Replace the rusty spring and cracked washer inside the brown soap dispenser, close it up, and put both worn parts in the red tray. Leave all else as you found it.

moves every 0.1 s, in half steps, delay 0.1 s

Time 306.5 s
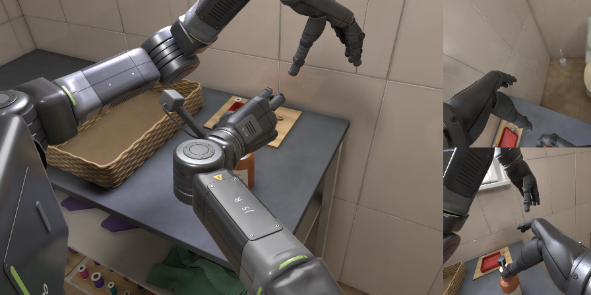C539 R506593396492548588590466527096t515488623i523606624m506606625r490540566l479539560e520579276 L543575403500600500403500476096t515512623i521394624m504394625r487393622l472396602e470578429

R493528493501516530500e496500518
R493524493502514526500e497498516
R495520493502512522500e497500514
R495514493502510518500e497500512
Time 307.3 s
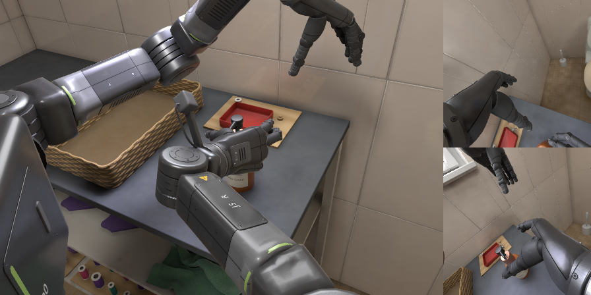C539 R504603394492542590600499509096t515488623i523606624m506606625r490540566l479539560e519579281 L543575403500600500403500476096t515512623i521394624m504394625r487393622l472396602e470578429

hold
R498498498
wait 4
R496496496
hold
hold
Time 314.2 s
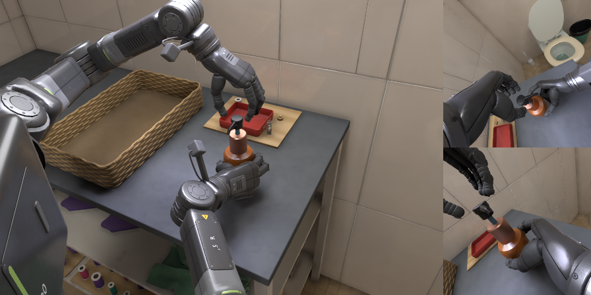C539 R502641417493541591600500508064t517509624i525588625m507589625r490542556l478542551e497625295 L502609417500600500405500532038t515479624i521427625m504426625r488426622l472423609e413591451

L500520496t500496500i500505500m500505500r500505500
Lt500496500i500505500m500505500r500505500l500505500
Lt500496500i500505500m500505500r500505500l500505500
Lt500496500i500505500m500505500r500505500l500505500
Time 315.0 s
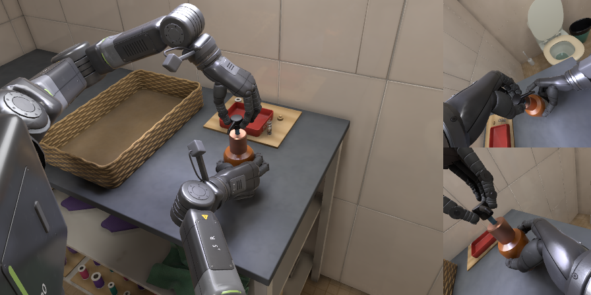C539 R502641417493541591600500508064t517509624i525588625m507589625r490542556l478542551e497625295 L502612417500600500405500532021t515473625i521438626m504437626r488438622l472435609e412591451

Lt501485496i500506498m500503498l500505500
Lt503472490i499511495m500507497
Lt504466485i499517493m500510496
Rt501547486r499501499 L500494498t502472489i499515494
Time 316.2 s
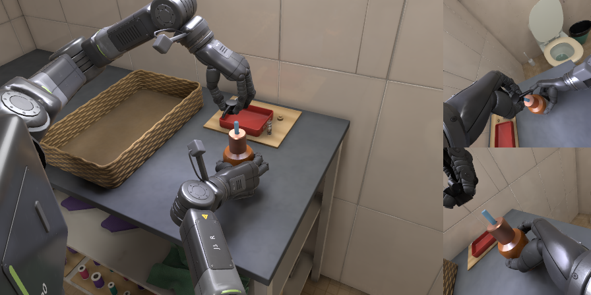C539 R502641417492541591600500509064t517509624i525588625m507588625r490543556l478542551e497625295 L496603419500600500405500532015t516468623i521439625m504436626r488443622l472441609e406585452

L416524523i499512496e350342471
L410530524t501479493i499513496m500511496e362348448
L413544526t502475490i499515494m500512495
L424562523t502474490i499516494
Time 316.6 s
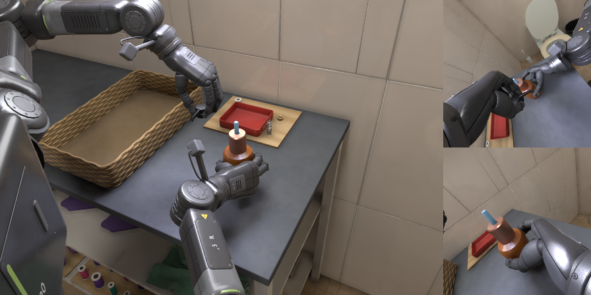C539 R502641417493541591600500508064t517509624i525588625m507588625r490543556l478542551e497625295 L480609423500600501405500532015t516468624i521439625m504436626r488443622l472441609e385562446

L446582517t501481493i499512496m501510496
L469598509
L488606503
L496610500t501478492i500513495m501511495e532510521
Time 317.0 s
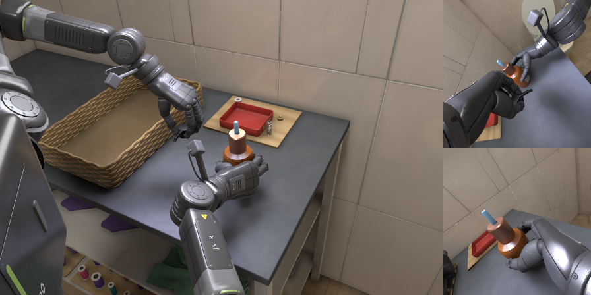C539 R502641417493541591600500508064t517509624i525588625m507588625r490543556l478542551e497625295 L470627427500600500405500532015t516468623i521440625m503436626r488443622l472441609e374554439

L500602498t501475490i500515494m501512495e540516524
L502590498t502472488i499516493m501513494
L502570498i498516494
L502552498
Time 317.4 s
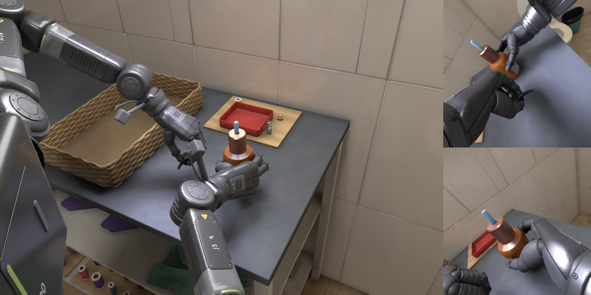C539 R502641417493541591600500508064t517509624i525588625m507588625r490543556l478542551e497625295 L470647427500600500405500532014t516467623i522440625m504436625r488443622l472441609e382557444

L500538498t501477491i499513495m501512495
L500526496t501482494i499511496m501511496
L500514496
Rt500547486 L502504498
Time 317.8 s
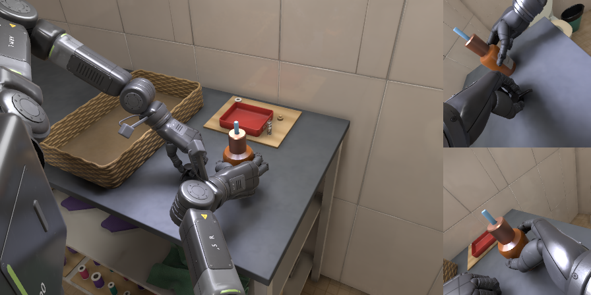C539 R502641417493541591600500508064t517509624i525588625m507588625r490543556l478542551e497625295 L470655427500600500405500532015t515468624i521440625m503436626r488443622l472441609e385562446

hold
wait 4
L504498498
hold
hold
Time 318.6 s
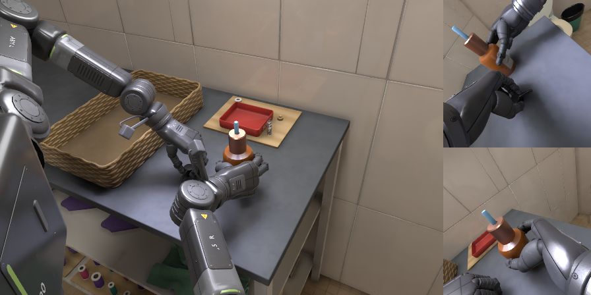C539 R502641417493541591600500508064t516509624i525588625m507588625r490543556l478542551e497625295 L470655427500600500405500532015t515468624i521440625m503436626r488443622l472441609e386562446

hold
L500500496500504500500t500487496i500507497m501507497
L502500496500508500500t500497499i500502499m500502499
L502498498500508500500t500501500i500499500m500499500r500499500l500499500
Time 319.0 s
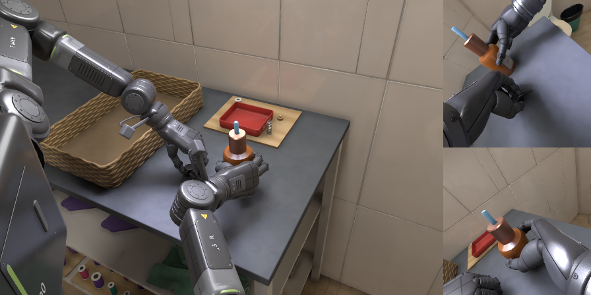C539 R502641417493541591600500508064t516509624i525588625m507588625r490543556l478542551e497625295 L470655427500600500406500534015t515468624i521440625m504436626r488443622l472441609e386562446

Lt500501500i499498500m500499500r500498500l500498500
Lt500501500i500498500m500498500r500497500l500497500
Lt500502500i500498500m500498500r500497500l500497500
Lt500507500i500492500m500493499r500491500l500491500
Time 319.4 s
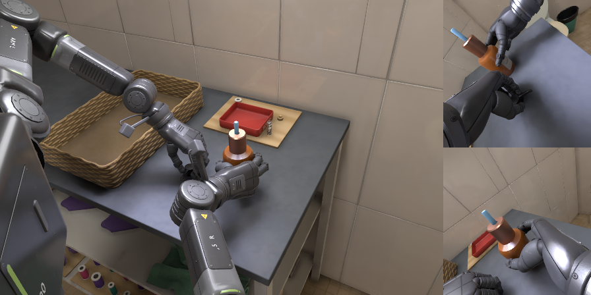C539 R502641417493541591600500508064t516509624i525588625m507588625r490543556l478542551e497625295 L470655427500600500407500536020t515471624i521437625m503434626r488441622l472439609e386563446

Lt500512500i500487500m500489499r500487500l500486500
Lt500516501i500483501m501485500r500483500l501483500
L500496496m501490500r500487500l500485500
L500482496t500507500i500493500r500490500l500490500
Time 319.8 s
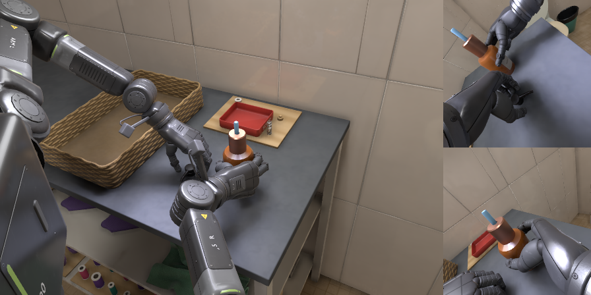C539 R502641417493541591600500508064t516509624i525588625m507588625r490543556l478542551e497625295 L470655427500600500407500536048t515484624i521422626m504421625r488425622l472422610e386563446

L502464498
L502440498r500497500
L502424498
L502406498
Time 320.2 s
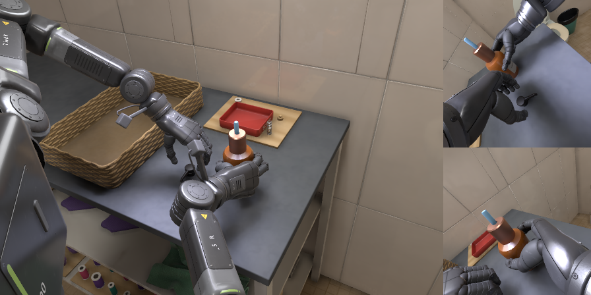C539 R502641417493541591600500508064t516509624i525588625m507588625r490543556l478542551e497625295 L470646427500600500407500536055t515488624i521418625m504418625r488418622l472415610e383559445

L504396496500504500500
L510390495500510500500
L519390494498516502500
L531396491498528502500
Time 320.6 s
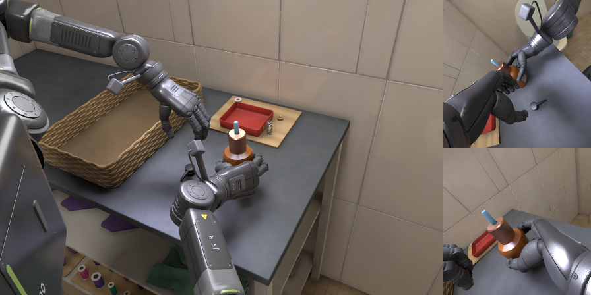C539 R502641417493541591600500508064t516509624i525588625m507588625r490543556l478542551e497625295 L471625426500600500408500540055t515488624i521418625m504418625r488418622l472415610e377554441

L543406486500542500500
L558430481500556500500
L568450480500564500500
L572468478500570502500e659636538
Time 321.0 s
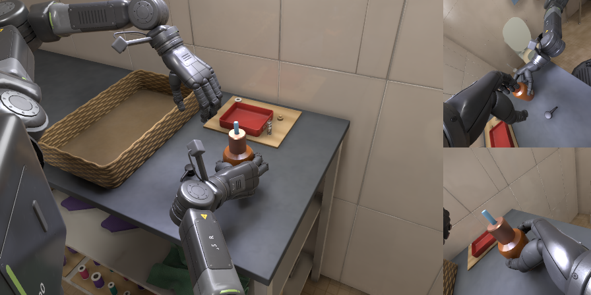C539 R502641417493541591600500508064t516509624i525588625m507588625r490543556l478542551e497625295 L481608424501600500426500567055t515488624i521418625m504418625r488418622l472415610e385565447

L572474476500572502500
L573476472502572502500
L569480474502570500500
L554498479502562500500
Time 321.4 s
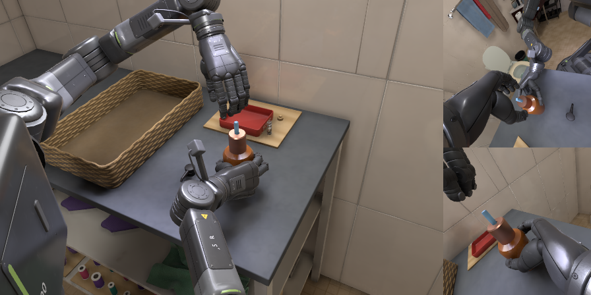C539 R502641417492541591600500508064t516509624i525588625m507588625r490543556l478542551e497625295 L495602420500600500467500595055t515488624i521418625m504418625r488417622l472415610e420588451

L537520485500550500500e578510477
L519540492500536500500e531500491
L507548495502524500500e504500498
L500544498502514500500
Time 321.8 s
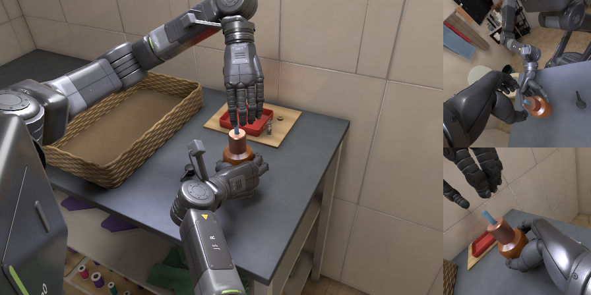C539 R502641417492541591600500508064t516509624i525588625m507588625r490543556l478542551e497625295 L503608417500600499500501600055t515488624i521418625m504418625r488417622l472415610e438592447

L498532498500508500500
L500516498500504500500
L500504498
hold
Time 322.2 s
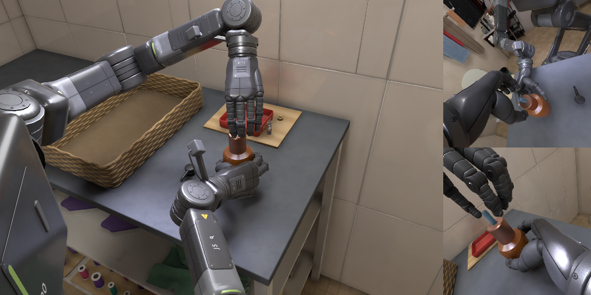C539 R502641417492541591600500508064t516509624i525588625m507588625r490543556l478542551e497625295 L503614417500600500506500600055t515488624i521418625m504418625r488417622l472415610e438593446

L498498498
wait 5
L498498498
hold
L498498498
Rt499547486
hold
Lt500498500i500501500m500501500r500501500
L498512500t500494500i500505500m500505500r500505500l501504500
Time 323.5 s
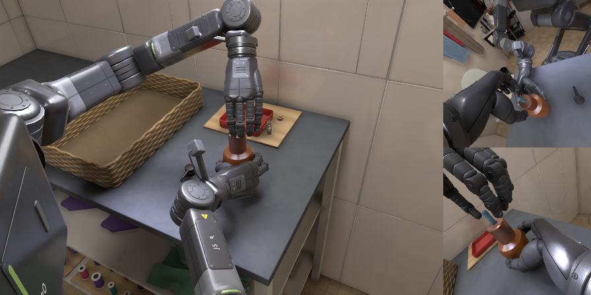C539 R502641417492541591600500508064t516509624i525588625m507588625r490543556l478542551e497625295 L502614417500600500506500600055t515488624i521418625m504418625r488417622l472415610e437593447

L496532500
L496540500t500495500i500505500m500505500r500505500
L496534500t500496500i500505500m500505500r500505500l500503500
L498520498i500505500r500505500
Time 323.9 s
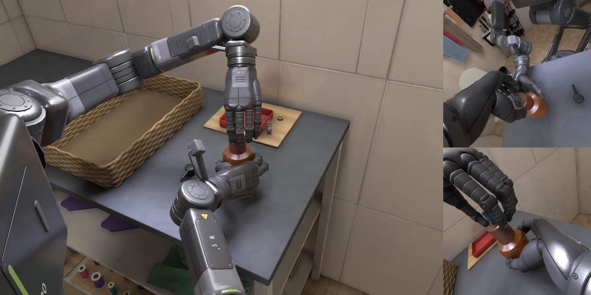C539 R502641417492541591600500508064t516509624i525588625m507588625r490543556l478542551e497625295 L502620418500600500506500600044t515482624i521423625m504424625r488423622l473419610e436595447

Lt500497500i500505500m500504500r500505500l500503500
Lt500497500i500505500m500504500r500505500l500503500
Lt499500500i500505500m500504500r500505500l500503500
L500498498500496500500t500501500i500502500m500504500r500505500l500503500
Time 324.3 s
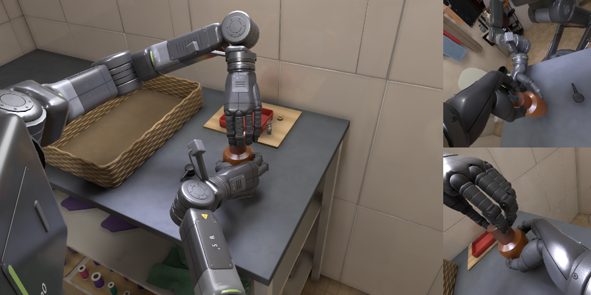C539 R502641417492541591600500508064t516509624i525588625m507588625r490543556l478542551e497625295 L502622418500600500506500600036t515480624i521429625m504429625r488429622l473423610e435596447

L500498498500488500500t500497500m499500500r500504500l500505500
L500498500500476500500t502478495i500509497m500504498l500508500
L498498500500466500500t503463487i499518494m500508497
L498498498500450500500t505457482i499523492m501512496
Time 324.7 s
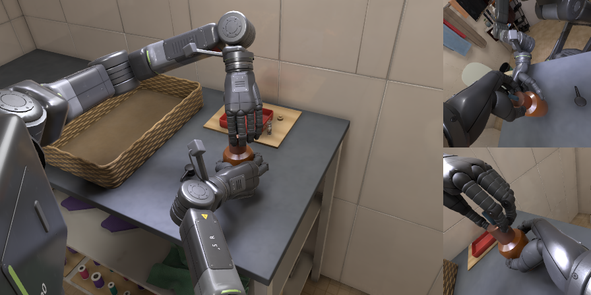C539 R502641417492541591600500508064t516509624i525588625m507588625r490543556l478542551e497625295 L502622418500600500494500600033t514478624i521430625m504429625r488434622l473430610e433596447

L500496496500434500500t506460483
L502496496500414500500t509460483i498525492m500515495r500502500l500502500
L504496496502394498500t513460483i498524492m500516495
L502496498502388498500t515460482
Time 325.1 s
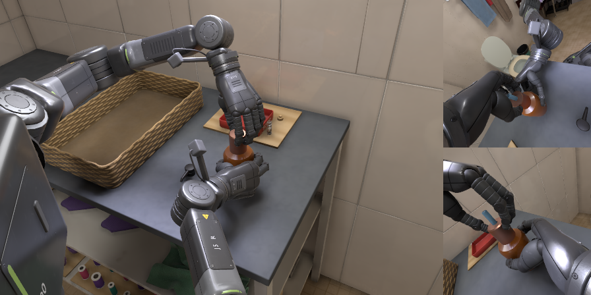C539 R502641417492541591600500509064t515509624i525588625m507588625r490543556l478542551e497625295 L501622417499600500446500584031t508476623i522431625m504428625r488435622l473433610e421593450

L502496498500394498500
L500498498500404500500
L500498498500404500500
L500498496500404500500t505460483i498526491
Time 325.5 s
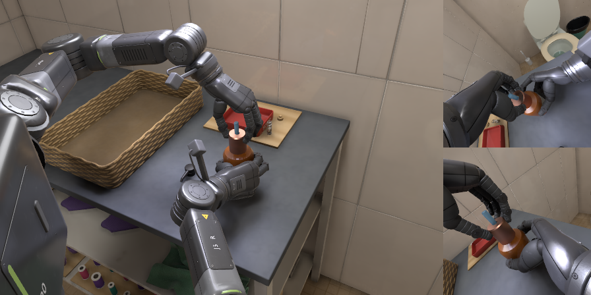C539 R502641417492541591600500509064t515509624i525588625m507588625r490543556l478542551e497625295 L502622418500600500404500527031t517475624i522430626m504429625r488436622l472434610e408585452

L500498496500398500500e538518497
L502498498500392502500
L502498500502386502500
L502498500502382502500e621552475
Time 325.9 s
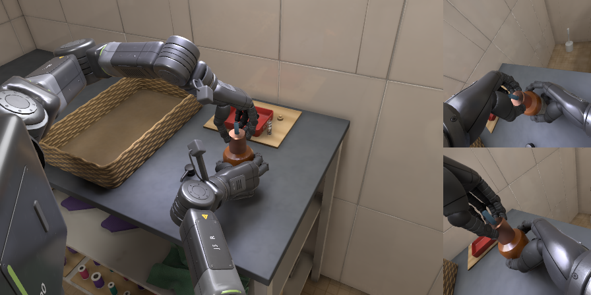C539 R502641417492541591600500508064t515509624i525588625m506588625r490543556l478542551e497625295 L502622417500600499410500456031t516475624i523430626m504429625r488436622l472434610e414589451

L500498498502396502500e609522476
L500498498502422502500e577474487
L500498498502442504500e553432497
L500498500502450504500e542412498
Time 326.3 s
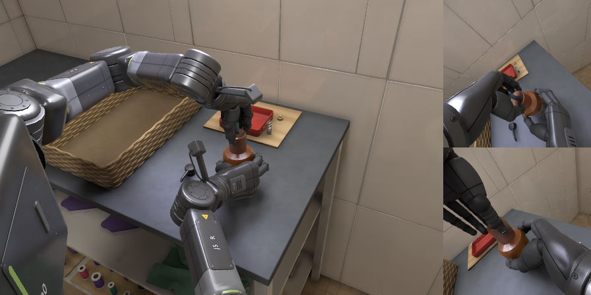C539 R502641417492541591600500508064t515509624i525588625m506588625r490543556l478542551e497625295 L502622417501600499455500410031t516475624i523430626m504429625r488436622l472434610e434593448

L500498500500448502500e539408493
L498498500500436502500e544406484
L498498500500422502500e550408474
Rt501547486 L498498500500416502500e553420469
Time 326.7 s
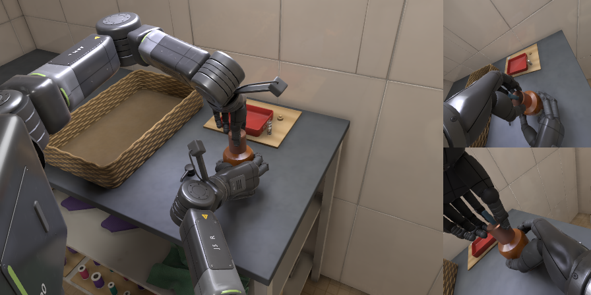C539 R502641417492541591600500508064t515509624i524587625m506588625r490543556l478542551e497624295 L502622417500600500503500400031t516475624i523430626m504429625r488436622l472434610e446570444

Re500502502 L498498500500424500500e541442469
L498496500500440500500e528462476
L498498500500466500500
L498498500
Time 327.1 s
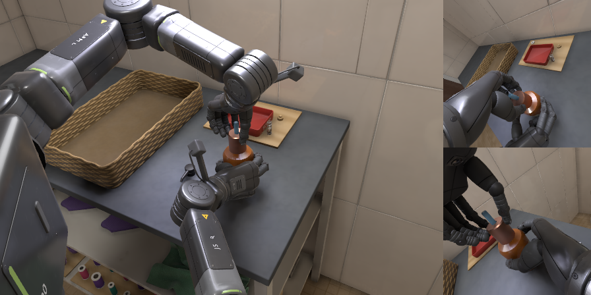C539 R502641417492541591600500509064t515509624i525587625m507588625r490543556l478542551e497625295 L502621418500600500542500409031t516476624i523430626m504430625r488436622l472434610e452561440

L498498500500498500500t506460482i497527490
hold
Lt506461484i497526491m501514495
L498498498500504500500t502480495i498513497m500507498
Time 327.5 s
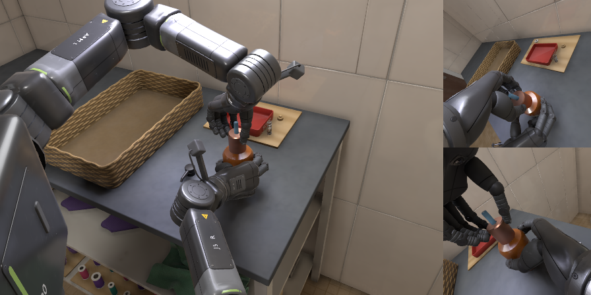C539 R502641417492541591600500509064t515509624i525587625m507588625r490543556l478542551e497625295 L502621418500600500545500411031t517476624i523430626m504430625r488436622l472434610e453561440

L498498498500510500500t499500500i501500500m500499500e494490501
L498498498500530500500t499501500i501499500r500499500l500499500e486486505
L498498496500554500500t499501500i501498500m500498500r500498500l500498500
L500498496500580500500t499501499i500498500m500498500r500497500l500497500
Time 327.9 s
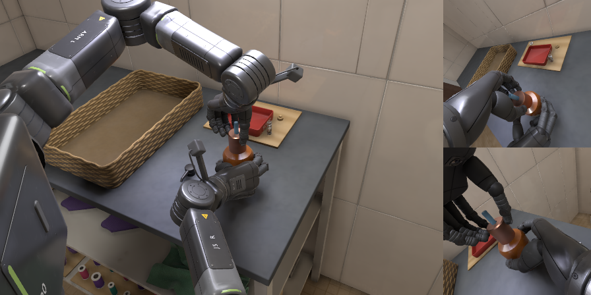C539 R502641417492541591600500508064t516509624i525587625m506588625r490543556l478542551e497625295 L502622418500600500525500403036t517479624i523428626m504428625r488435622l472433610e450559441

L500498496498598500500t499502499i500497500m500496500r500496500l500496500e433504532
L498498498500608500500t499508500i499493500m500492500r500488500l500488500
L498498498500608500500t499506501i498495500m500494500
L498498496500610500500t499503501i498498500m500498500e388530536
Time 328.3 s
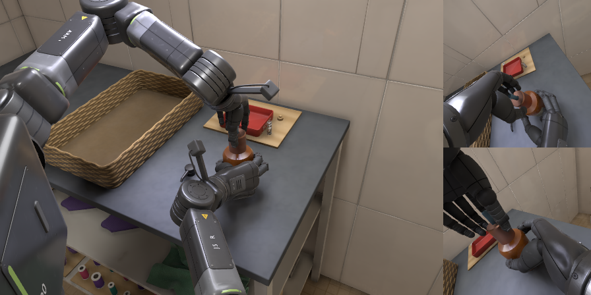C539 R502641417492541591600500508064t515509624i524587625m506588625r490543556l478542551e497624295 L502622417500600500463500407046t516483624i523423626m504422626r488427622l472424610e439560446

L498498496500610500500m500502500
L498498496500608498500i499501500
L498500498500602498500t500499500
L498500500498598500500
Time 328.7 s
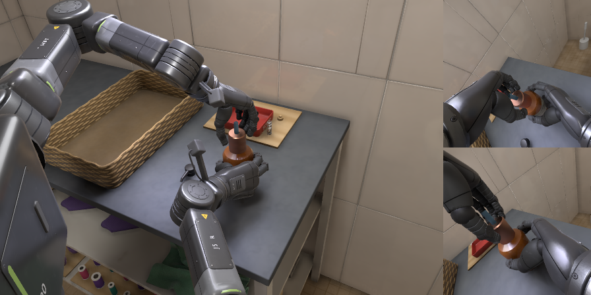C539 R502641417492541591600500508064t515509624i525587625m506588625r490543556l478542551e497625295 L502622417500600500409500459047t515484625i521422626m504423625r488422622l472420610e417568451

L500498500498594500500
L502498500498590500500
L502498500498586500500
L500498500500586500500e510494499
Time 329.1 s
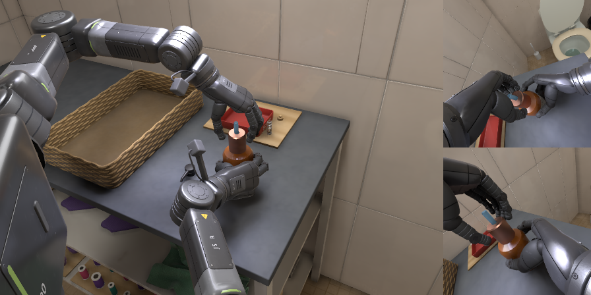C539 R502641417492541591600500508064t515509624i524587625m506588625r490543556l478542551e497625295 L502622417499600500403499523046t515484625i521422626m504423625r488422622l472420610e406573452

L500498498500588498500
Rt502548487 L500500498500590498500
Re500502502 L500500500500594500500e558482497
L500498500500602500500
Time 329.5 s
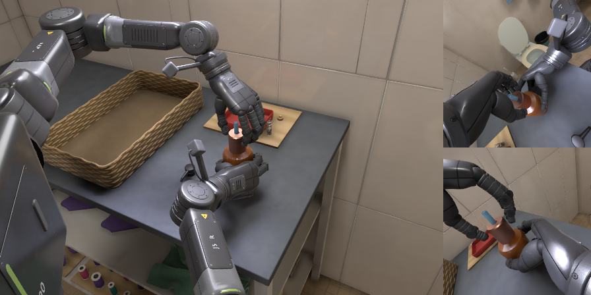C539 R502641417492541591600500508064t516509624i525587625m506588625r490543556l478542551e497624295 L501622417500600500434500575046t515484625i521422626m504423625r488422622l472420610e411571452

L502496498500604500500
L500498496498590500500
L500498498498568500500e561492487
L500500500500538500500
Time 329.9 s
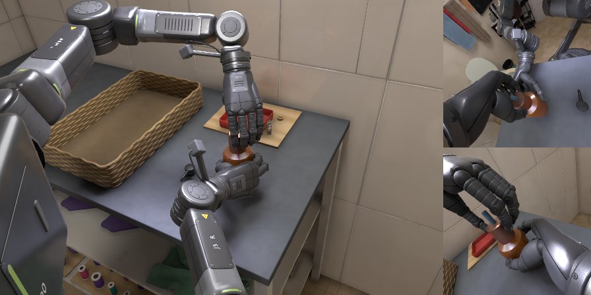C539 R502641417492541591600500509064t516509624i525587625m507588625r490543556l478542551e497624295 L502622417500600499495501600046t515484625i521423626m504423625r488422622l472420610e427568450

hold
L498500498
hold
hold
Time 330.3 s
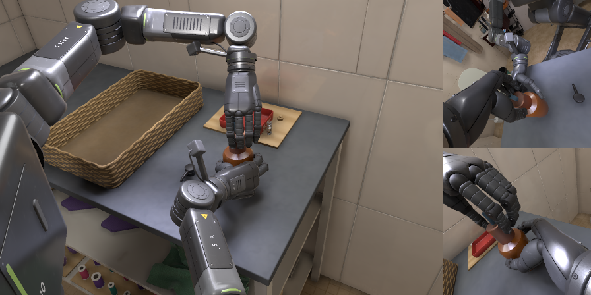C539 R502641417492541591600500508064t516509624i525587625m507588625r490543556l478542551e497624295 L501622417500600499506501600046t515484625i521423626m504423625r488422622l472420610e432567449

L500498498502496500500t500495500i500506500m500505500r500505500l500503500
L500498498502490500500
L500498498500490500500t499495500i500506500m500505500r500505500
L500498498500490500500t499500500i500507500m500505500r500505500l500503500
